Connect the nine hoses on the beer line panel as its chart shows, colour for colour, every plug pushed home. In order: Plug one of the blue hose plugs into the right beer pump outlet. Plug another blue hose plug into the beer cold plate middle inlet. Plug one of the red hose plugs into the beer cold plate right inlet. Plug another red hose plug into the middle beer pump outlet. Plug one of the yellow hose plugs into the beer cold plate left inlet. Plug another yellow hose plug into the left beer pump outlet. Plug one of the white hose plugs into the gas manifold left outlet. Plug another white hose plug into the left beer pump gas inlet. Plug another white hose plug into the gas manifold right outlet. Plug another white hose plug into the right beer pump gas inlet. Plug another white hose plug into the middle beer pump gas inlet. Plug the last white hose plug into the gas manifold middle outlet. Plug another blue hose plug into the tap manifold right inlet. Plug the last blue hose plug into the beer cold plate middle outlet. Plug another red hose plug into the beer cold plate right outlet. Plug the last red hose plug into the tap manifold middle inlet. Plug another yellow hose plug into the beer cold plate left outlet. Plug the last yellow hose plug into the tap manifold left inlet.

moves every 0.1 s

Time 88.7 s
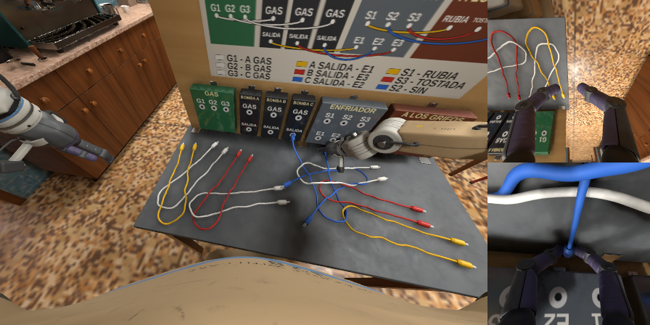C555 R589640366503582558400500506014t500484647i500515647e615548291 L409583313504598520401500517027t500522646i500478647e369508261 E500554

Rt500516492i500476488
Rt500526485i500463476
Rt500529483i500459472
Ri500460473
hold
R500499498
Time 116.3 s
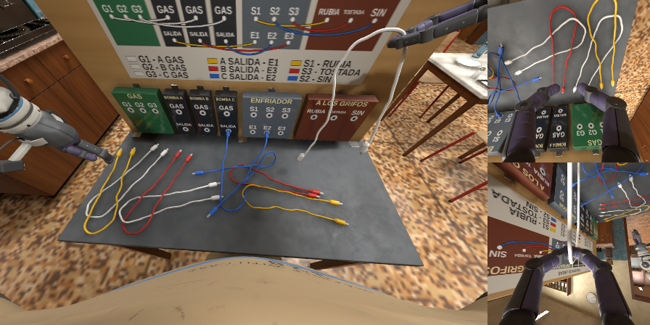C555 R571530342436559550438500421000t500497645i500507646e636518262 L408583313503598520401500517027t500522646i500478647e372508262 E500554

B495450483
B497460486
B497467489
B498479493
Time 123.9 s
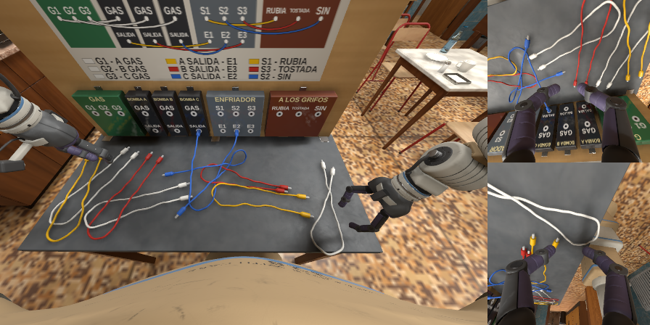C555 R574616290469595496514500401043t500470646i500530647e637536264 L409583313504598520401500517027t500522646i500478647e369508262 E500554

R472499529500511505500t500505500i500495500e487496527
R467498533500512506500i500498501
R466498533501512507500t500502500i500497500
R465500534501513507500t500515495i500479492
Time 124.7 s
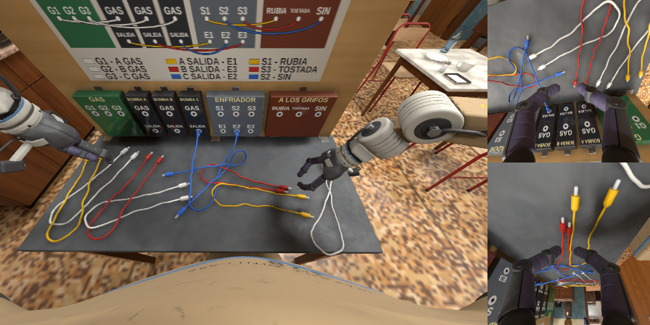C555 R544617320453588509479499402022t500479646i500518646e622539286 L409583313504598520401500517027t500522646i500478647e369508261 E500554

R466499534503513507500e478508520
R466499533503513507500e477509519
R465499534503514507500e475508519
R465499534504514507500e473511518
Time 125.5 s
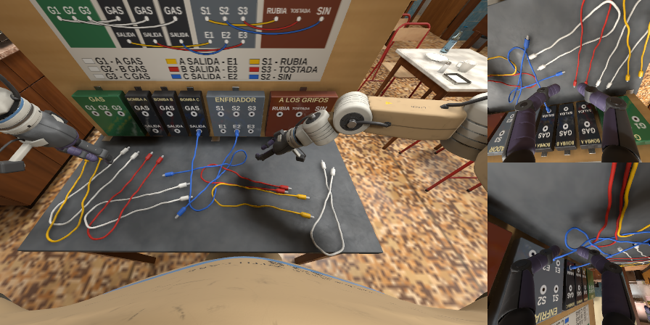C555 R514618350446577534446499416027t500478646i500521647e599547301 L409583313504598520401500517027t500522646i500478647e369508261 E500554

R481517518503507503500
R490514509502504502500
R495510504
R499505501501501501500
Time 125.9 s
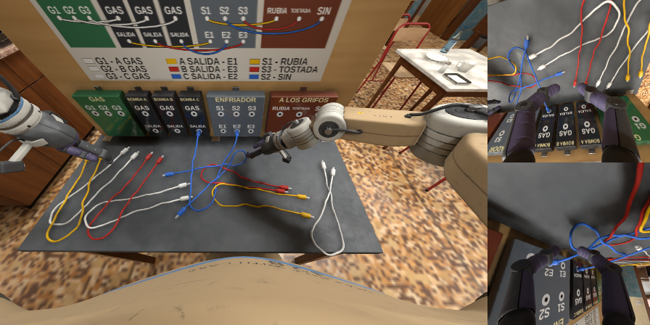C555 R508624355447575539440499420027t500478646i500521647e592553303 L409583313504598520401500517027t500522646i500478647e369508261 E500554

hold
R501499499501501500500
hold
hold
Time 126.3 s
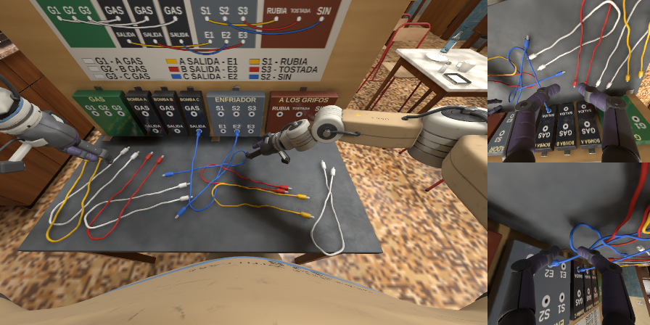C555 R508625355447574540439500420027t500478646i500521647e592554302 L409583313504598520401500517027t500522646i500478647e369508261 E500554

hold
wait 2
R503499499
hold
R502498499
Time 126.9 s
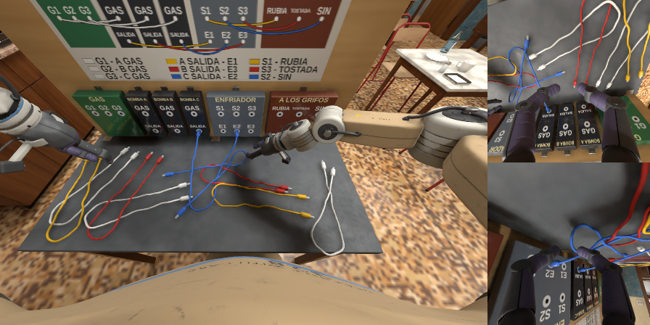C555 R508625355447574541439500420027t500478646i500521647e592554302 L409583313504598520401500517027t500522646i500478647e369508261 E500554

hold
hold
R498504500
R494510501
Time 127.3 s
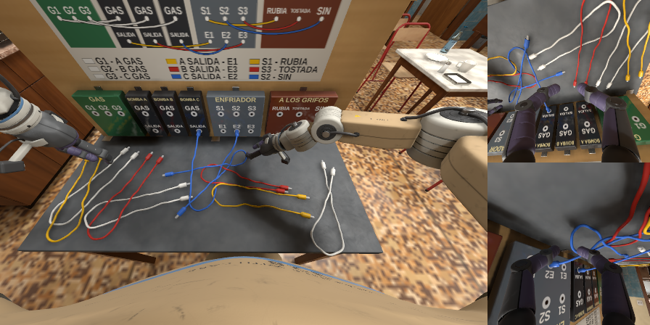C555 R508626356447574541439500420027t500478646i500521647e592554302 L409583313504598520401500517027t500522646i500478647e369508261 E500554

R489516503
R487518505
R488518505
R490514505
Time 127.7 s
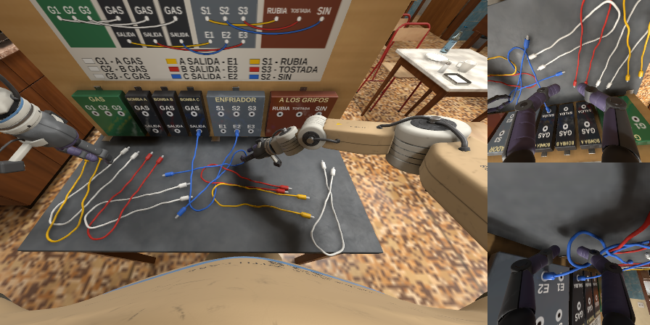C555 R503634358447574540440500420027t500478646i500521647e585559303 L409583313504598520401500517027t500522646i500478647e369508261 E500554

R494508504
R497504502
hold
R501499499500500500500
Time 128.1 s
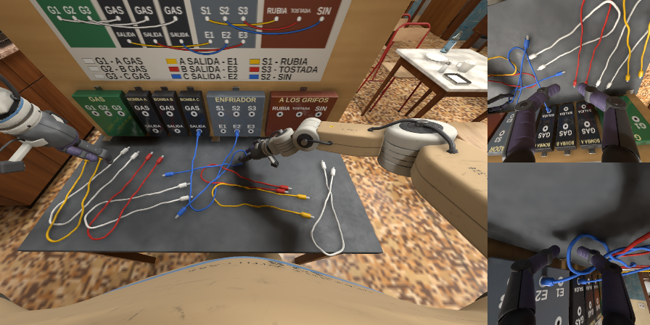C555 R501637359447574540440500420027t500478646i500521647e581561303 L409583313504598520401500517027t500522646i500478647e369508261 E500554

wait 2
Rt500505500i500495500
hold
Rt500505500i500495500
Rt500505500i500495500
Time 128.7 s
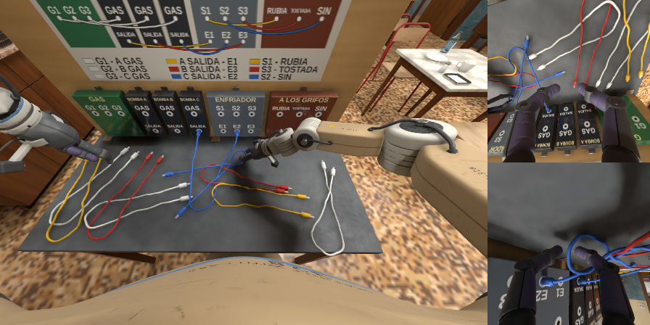C555 R501636359447574540440500420018t500482646i500517647e581561303 L409583313504598520401500517027t500522646i500478647e369508261 E500554

Rt500505500i500495500
Rt500505500i500495500
Rt500505500i500494500
Rt500505500i500494500
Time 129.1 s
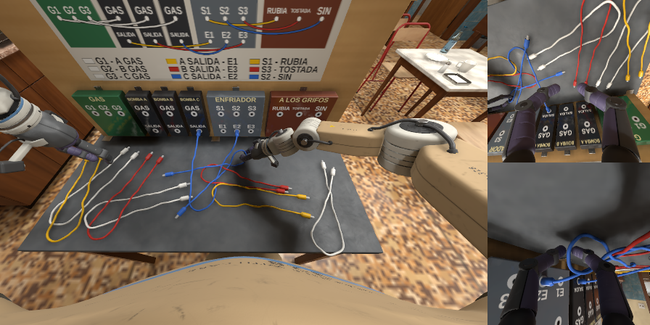C555 R501636359447574540440500420006t500489646i500511647e581561303 L409583313504598520401500517027t500522646i500478647e369508261 E500554

Rt500505500i500494500
Rt500505500i500495500
Rt500508497i500488495
Rt500518490i500473484
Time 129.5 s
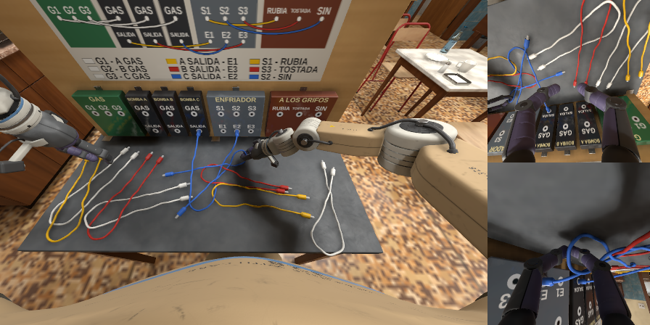C555 R501636359447574540440500420000t500493646i500506647e581561303 L409583313504598520401500517027t500522646i500478647e369508261 E500554

Rt500513494i500480490
Rt500506498i500490496
Rt500515492i500477487
Rt500525484i500463474
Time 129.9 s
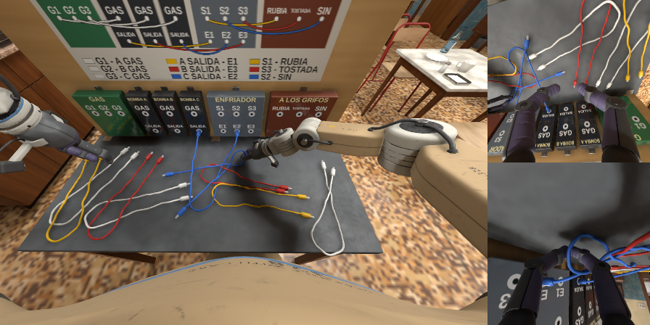C555 R501636359447574540440500420000t500495646i500505647e581561303 L409583313504598520401500517027t500522646i500478647e369508261 E500554

Rt500529480i500459467
Rt500528481i500459468
hold
hold
R505495498500499500500
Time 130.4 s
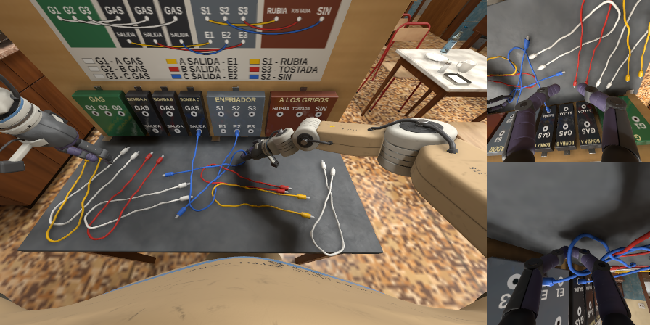C555 R501636359447574540440500420000t500496645i500505647e581561303 L409583313504598520401500517027t500522646i500478647e369508261 E500554

R510491497
R517487496500499499500
R522483495499498499500t500527482
R529480495499497499500e524481499
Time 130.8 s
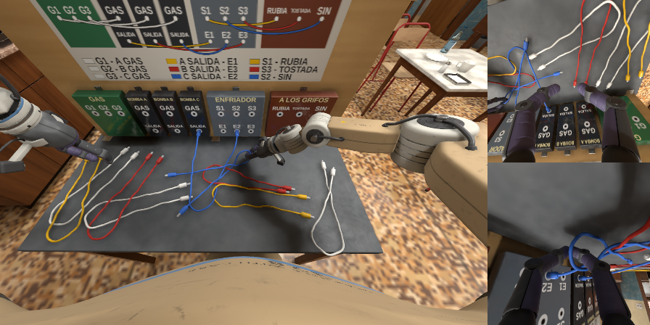C555 R507632358447575539441500419000t500496645i500505647e588558303 L409583313504598520401500517027t500522646i500478647e369508261 E500554

R534478494499497498500
R538477494498497498500
R539477495498497499500
R540479495499497499500
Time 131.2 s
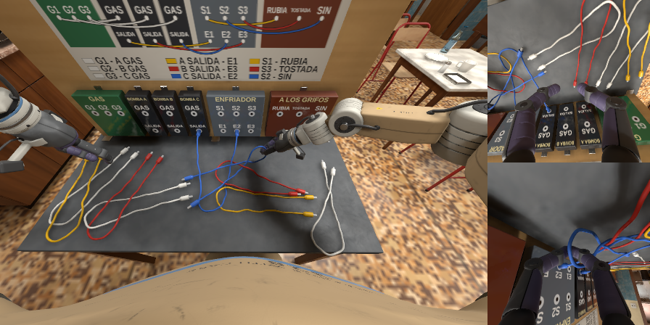C555 R522623356447577536444500417000t500496645i500505647e601549300 L409583313504598520401500517027t500522646i500478647e369508261 E500554

R540480495499496499500
R538477495499496499500
R536473496499497500500
R530467496500497501500
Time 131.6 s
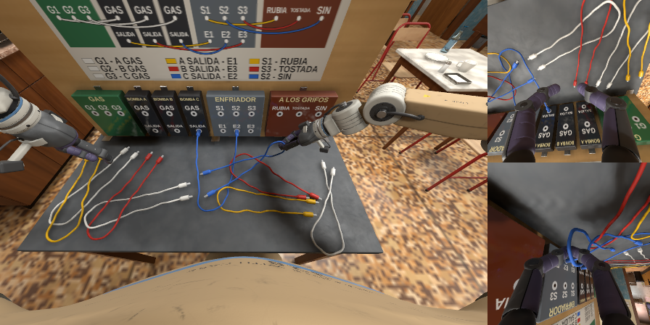C555 R537613354446578533448500415000t500496645i500505647e613542294 L409583313504598520401500517027t500522646i500478647e369508261 E500554

R523462497500497501500
R515457498501498502500
R507457498501498502500e508477493
R503456498501499503500
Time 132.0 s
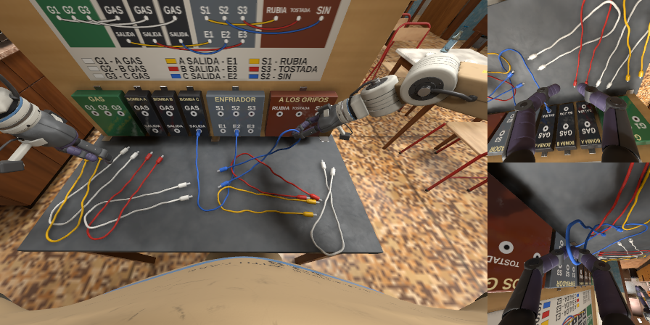C555 R544597354443576532451500413000t500496645i500505647e619534289 L409583313504598520401500517027t500522646i500478647e369508261 E500554

R502454498501499503500
R501455498501499503500
R502456498501499503500
R502458498501499503500
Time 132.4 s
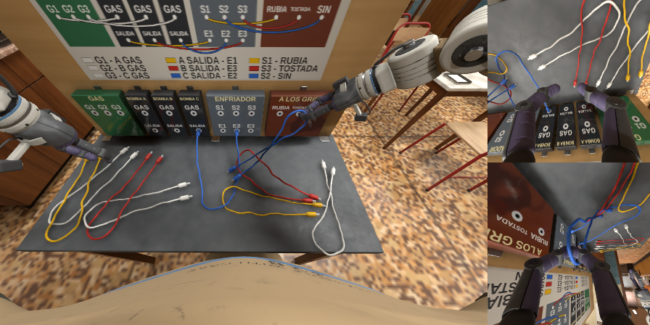C555 R545578353440573533452500412000t500496645i500505647e621526285 L409583313504598520401500517027t500522646i500478647e369508261 E500554

R501461498502499502500
R501467499501499502500
R501472499501499502500
R501480499
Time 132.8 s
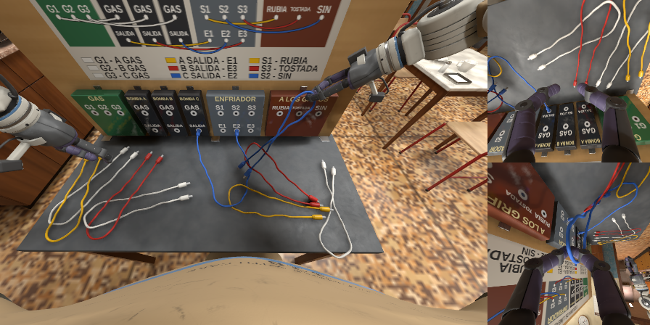C555 R545563353437570534453500412000t500496645i500505647e621521284 L409583313504598520401500517027t500522646i500478647e369508261 E500554

R501486498
R500492498
R500496499500500501500
hold
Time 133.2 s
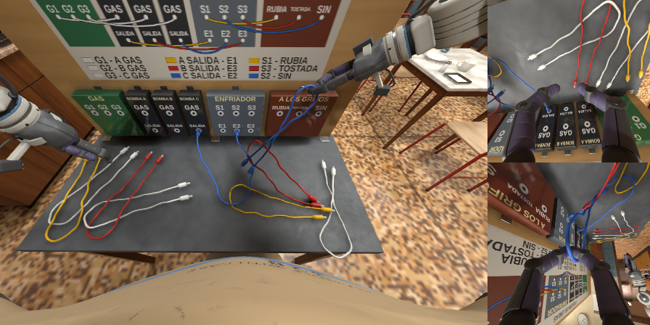C555 R545560353436569534453500412000t500496645i500505647e621520284 L409583313504598520401500517027t500522646i500478647e369508261 E500554

hold
hold
hold
hold
R500499498
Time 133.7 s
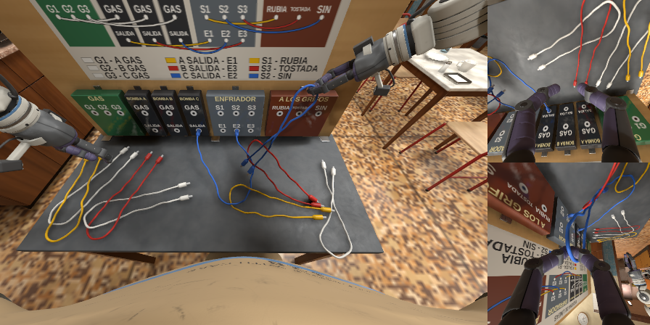C555 R545560353436569534453500412000t500496645i500505647e621520284 L409583313504598520401500517027t500522646i500478647e369508261 E500554

hold
hold
hold
R496495498
